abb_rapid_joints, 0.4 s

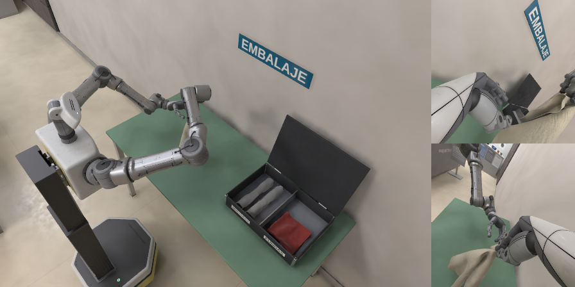R joints 94 61 -72 99 112 -59 -11, 673 -115 433, 0 0 -100, 37 93 0, 0, tips 18 47 134, 26 56 136, 7 48 134, -11 51 131. L joints 80 49 -103 95 85 27 87, 718 5 293, -17 -98 -14, -98 18 0, 31, tips 15 -27 134, 25 -74 135, 7 -74 135, -11 -74 131. Torso joints 793. Base. Camera -143 -1110 1603, 47 47 -75, 72 -69 2
T_ROB_R: MoveAbsJ [94.4,60.6,-72.0,98.5,111.9,-59.0,-10.7], vmax, fine, tool0;
T_ROB_R: g_MoveTo 0.0;
T_ROB_R: Set_thumb [18.0,46.8,133.6];
T_ROB_R: Set_index [25.8,55.8,136.2];
T_ROB_R: Set_middle [6.7,48.3,133.8];
T_ROB_R: Set_ring [-11.4,51.0,131.4];
T_ROB_L: MoveAbsJ [79.7,49.2,-103.1,94.7,85.2,27.0,87.1], vmax, fine, tool0;
T_ROB_L: g_MoveTo 30.9;
T_ROB_L: Set_thumb [14.7,-27.0,133.9];
T_ROB_L: Set_index [24.8,-74.1,135.2];
T_ROB_L: Set_middle [6.5,-74.1,135.3];
T_ROB_L: Set_ring [-11.4,-73.7,131.4];
Set_torso [792.8];
Set_base [0.0,0.0,0.0];

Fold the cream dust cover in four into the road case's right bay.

T_ROB_R: MoveAbsJ [94.4,60.6,-72.0,98.6,111.9,-59.0,-10.6], vmax, fine, tool0;
T_ROB_R: Set_thumb [20.9,71.5,121.1];
T_ROB_R: Set_index [20.4,36.9,127.8];
T_ROB_R: Set_middle [5.4,42.8,130.6];
T_ROB_R: Set_ring [-11.4,51.9,131.4];
T_ROB_L: MoveAbsJ [84.9,42.6,-113.3,83.0,65.6,39.6,111.5], vmax, fine, tool0;
T_ROB_L: g_MoveTo 21.3;
T_ROB_L: Set_thumb [15.0,-29.9,133.9];
T_ROB_L: Set_index [24.8,-71.1,135.2];
T_ROB_L: Set_middle [6.5,-70.5,135.3];
T_ROB_L: Set_ring [-11.5,-71.2,131.4];
